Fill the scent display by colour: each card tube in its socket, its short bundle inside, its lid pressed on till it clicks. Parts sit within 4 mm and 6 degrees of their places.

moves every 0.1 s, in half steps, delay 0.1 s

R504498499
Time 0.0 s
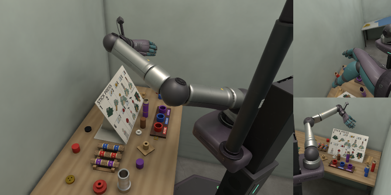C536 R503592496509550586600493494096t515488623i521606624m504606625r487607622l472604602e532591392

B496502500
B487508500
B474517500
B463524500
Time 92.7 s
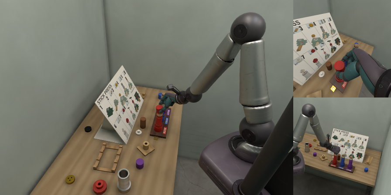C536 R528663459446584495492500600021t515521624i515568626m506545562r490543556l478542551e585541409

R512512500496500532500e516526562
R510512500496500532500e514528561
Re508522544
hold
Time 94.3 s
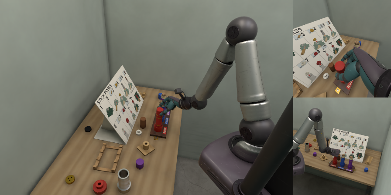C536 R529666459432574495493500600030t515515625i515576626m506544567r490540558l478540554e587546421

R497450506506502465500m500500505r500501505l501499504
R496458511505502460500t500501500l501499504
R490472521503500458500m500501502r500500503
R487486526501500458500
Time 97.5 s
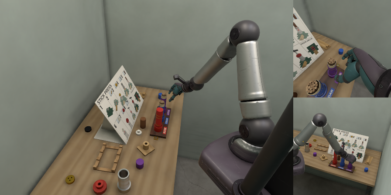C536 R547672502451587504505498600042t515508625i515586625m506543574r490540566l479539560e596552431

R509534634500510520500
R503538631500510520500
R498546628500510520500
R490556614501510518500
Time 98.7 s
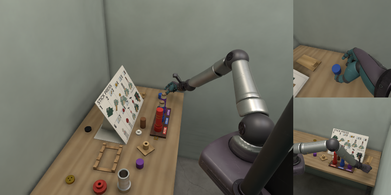C536 R544690542433573511517500599042t515508625i515586625m506543574r490540566l479539560e612590460

hold
hold
hold
R498498498
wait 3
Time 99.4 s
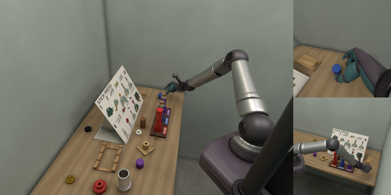C536 R544690542433574511517500599042t515508625i515586625m506543574r490540566l479539560e611590460

R494506499t500503500i500495500
R486516500
R475534502t500503500i500495500
R467546502t500503500i500495500
R473548501502500500500t500503500i500495500
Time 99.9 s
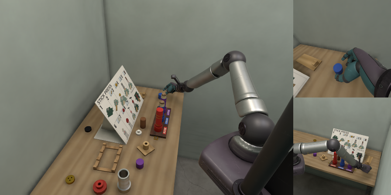C536 R541694542433573511516500599036t515511625i515580625m506543574r490540566l479539560e609592460

R484540499t500503500i500495500
R494524499t500504500i500495500
Rt500504500i500495500
Rt501504500i500495500
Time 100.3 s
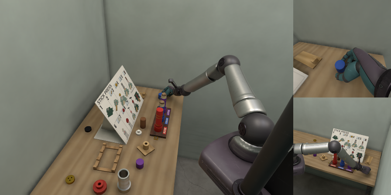C536 R538700542433573512516499599029t515515625i515574626m506543574r490540566l479539560e606598462

Rt500505500i500495500
Rt500505500i500494500
R500498498t500505500i500494500
Rt500504499i500495499m500500499
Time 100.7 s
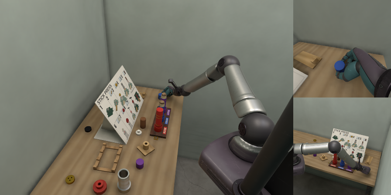C536 R538700542433573512516499599022t515519625i515569626m506543574r490540566l479539560e605598462

Rt501509498i501491497m500500497r500501498l500500498
Rt501514497i502487496r500500497
Ri502488497m500500497l501500497
R500490498t501514497i502487497m500500497r500500497
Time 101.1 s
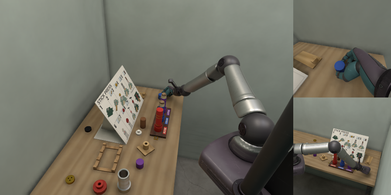C536 R538700542433573512516499599021t515520624i515568625m506543572r491540563l479539558e605598462

R500476498m500500497r500500497l501501497
R500450498498500498500m500500497
R500418498499500496500m500500497r499500497l500500498
R499392496499502494500m500500497l500500498
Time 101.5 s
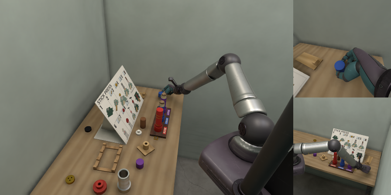C536 R538696542433574511516500599020t515521624i516568625m506544568r491540560l479540555e605595462

R498374489499502492500m500500497r500501497l500500498
R498368477500502490500
R497368461500502490500m500501498l500501499
R494378440498502489500
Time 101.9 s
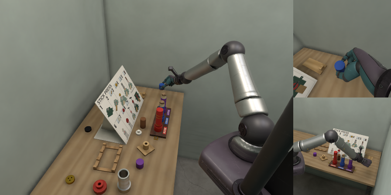C536 R538673539438577512518499598020t515521624i516568625m506544564r491541557l479540552e600573451

R492392417498500489500r499501499l500501499
R489414399498500489500
R488438382498500489500
R488462372498502489500m500501499r500502499l500501499
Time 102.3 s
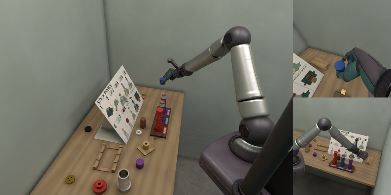C536 R536659527442581512518499598021t515521624i516568625m506545563r490542556l478541551e595559440

R489482366498502489500
R490496362497502491500
R490504362497500491500
R489506364497500491500e441470396
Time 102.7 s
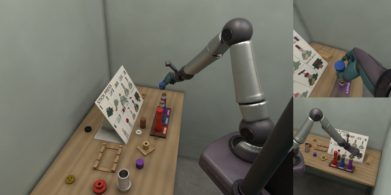C536 R534656504447584511519499598021t515521624i516568625m506546562r490543556l478542551e584548422

R488508370497500491500e445476397
R491506389e455484409
R495504416499500496500e471490432
R497504447
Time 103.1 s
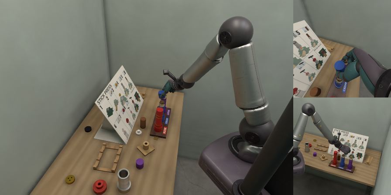C536 R532657482450586510519499598021t515521624i516568625m506546562r490543556l478542551e574543402

hold
R502500488
hold
hold
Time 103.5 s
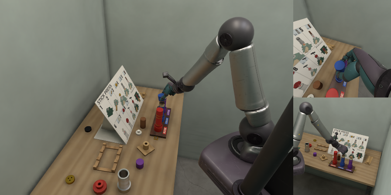C536 R532658479451587510519499598021t515521624i516568625m506546562r490543556l478542551e573542399

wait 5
R504500501
hold
hold
hold
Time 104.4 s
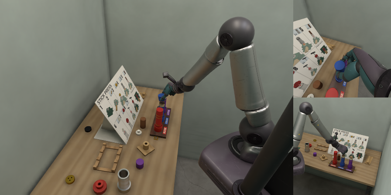C536 R532658479451587510519499598021t515521624i516568625m506546562r490543556l478542551e573542400

R504506503
R505514505500500498500
R503520507
R501520504
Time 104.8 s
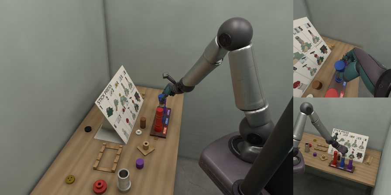C536 R532659480452587510519499598021t515521624i516568625m506546562r490543556l478542551e573543401

R502516500
R502514498
R502510498
hold
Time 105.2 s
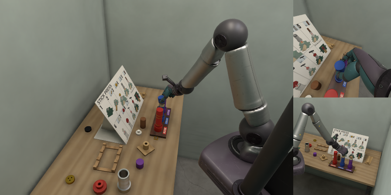C536 R532662480452587510519499598021t515520624i516568625m506546562r490543556l478542551e570545403

R504502499
R506500499
R508500499
R508500499
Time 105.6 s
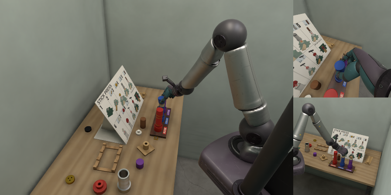C536 R532663480452587510519499598022t515520624i516568625m506546562r490543556l478542551e570545404

R508502499499500504500
R509504497501500508500
R511506498503500517500
R513508498506500525500
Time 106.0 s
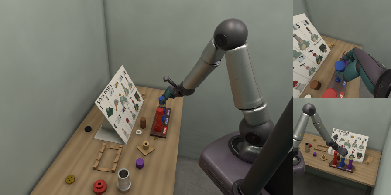C536 R533664480450586510519499598022t515520624i516568625m506546562r490543556l478542551e572545405

R513510498507500532500
R511512498505500531500
R507508497504500523500
hold
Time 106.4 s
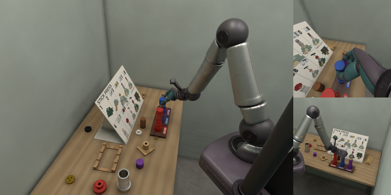C536 R534665480437576513519499598022t515520624i516568625m506546562r490543556l478542551e576546414

hold
hold
hold
R500506498500500498500t501510499i501490498
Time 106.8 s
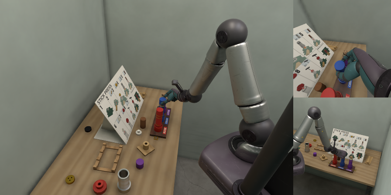C536 R534665480434574514519499598022t515520624i516568625m506546562r490543556l478542551e577547417

R500512500t500503499i500496499
R500514500t500499500i500501500
R500508500500500498500t500497500i500503500
R500494500501500494500t500496500i500504500
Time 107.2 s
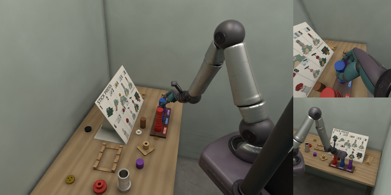C536 R534667480435575514519499598024t515519624i515570626m506546562r490543556l478542551e576549418

R500478500500502488500t500497500
R500460502498502477500t500499500i500504500m500499502r500499502l500499501
R499446504496502467500t500502500m500499506r500498504l500498504
R500450514493502460500r500497505l501497504
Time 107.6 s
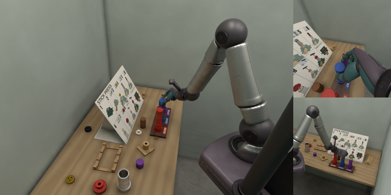C536 R534664480442580514520497598029t515516624i515574626m506545564r490542557l478541551e575546413

R498464522489500457500i500501500m500500506r500499506l501499505
R497488530487500459500m500499505
R499506530488498465500m500499505r500500504l500500503
R500520520492498476500
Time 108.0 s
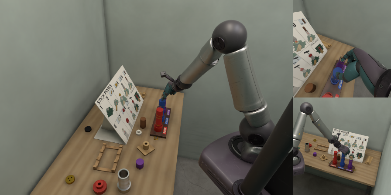C536 R534660484462592509520499598027t515518624i515575626m506544572r490541563l478540557e568544399

R506528509496500487500r500500502l500500502
R508530501r500500501
R509534495
R505532497t496502501
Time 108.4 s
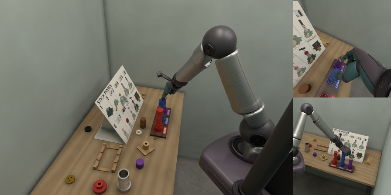C536 R535662486469595506519500598028t519517624i515576626m506543574r490540566l478539559e561548398

Rt493502501
R503530496t491502501
Rt489502500
Rt488503500
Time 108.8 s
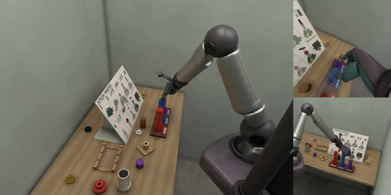C536 R535662486468595505519502598028t522517624i515576626m506543574r490540566l478539559e562548399

Rt487503500
Rt486503500
Rt485503500
Rt485503500
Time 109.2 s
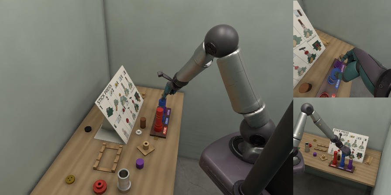C536 R535662486468595505519502598027t519517624i515576626m506543574r490540566l478539559e562548399

Rt485503499
Rt485503499
Re484514509
Rt486504499
R505530497t486497499i500506500
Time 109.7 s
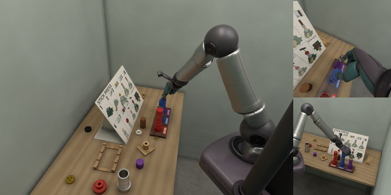C536 R535662486467594504519502598027t516517624i515576626m506543574r490540566l478539559e562548399

R505520497t485491499i499510500
R505502497t485490499i500509500
R503468496t486491499e482500452
R498438489506498499500t489493498e482496428
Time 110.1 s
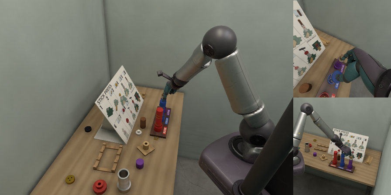C536 R535661486469595504520502598039t510510625i515585626m506543574r490540566l478539559e561548397

R476440463507498505500t501497499e485494414
R451470430507498507500t511501501e484498416
R433510407505498509500t512502501e480506427
R428534400505498509500e477512435
